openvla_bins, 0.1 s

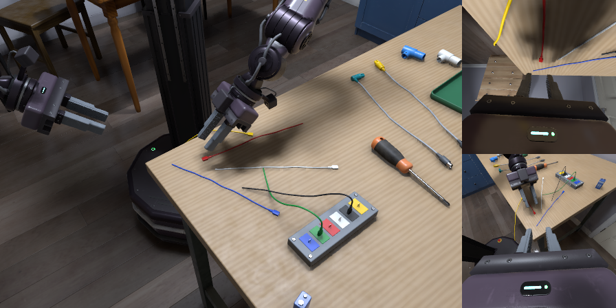R -254 -62 697, 84 32 44, 9 71 -69, 28. L -52 -32 799, -61 73 32, 42 64 -65, 31. Camera 605, -4 -70 -72

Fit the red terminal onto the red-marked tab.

128 128 128 128 128 128 64 129 132 132 128 128 128 50
